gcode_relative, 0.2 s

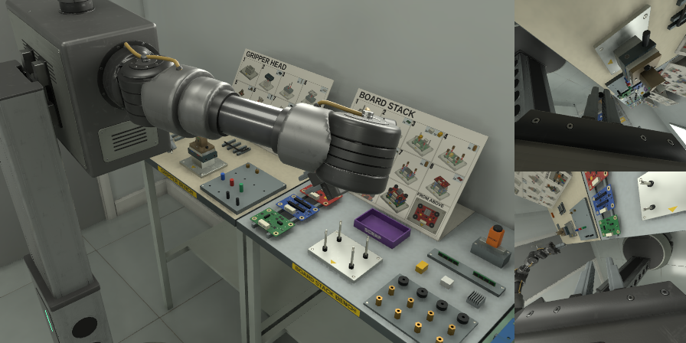R 397 -306 1107, 0 71 -71, 0 -71 -71, 22. L 349 293 945, 13 -69 -71, 71 -44 55, 8. Base. Camera -270 -1026 1774, 49 68 -54, 80 -60 -1

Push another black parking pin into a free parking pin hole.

T2 G91 G1 X22.7 Y27.9 Z-2.8 A-1.0 B13.2 C11.2 S0.0
